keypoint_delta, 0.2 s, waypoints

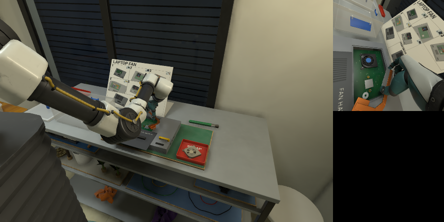R -82 530 786, -4 100 -3, -51 1 86, 38, tips 15 9 125, 15 80 125, 7 45 64, -10 42 57, -22 41 52. Base. Camera 1406, 1 54 84, 100 -1 0

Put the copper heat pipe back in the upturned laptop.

R476500509498500514500500479t500508500i501493500m500500500r500500500l500500500 B500500500
